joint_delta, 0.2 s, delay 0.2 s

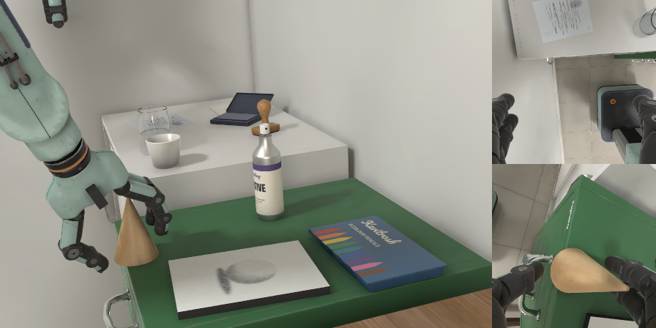R joints 6 34 5 127 -13 -2 -4, 562 -134 771, 34 36 -87, 90 14 41, 80, tips 0 -52 176, 15 51 178, -15 51 178. L joints 6 12 -11 83 -46 96 46, 519 476 1083, 0 0 -100, 0 -100 0, 152, tips 0 92 177, 15 -91 178, -15 -91 178. Torso joints 423. Camera 505 -1023 1154, 26 92 -30, 95 -30 -7

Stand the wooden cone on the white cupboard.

R470514467499511483507501t500499500m500500500 L500501500499500501499500
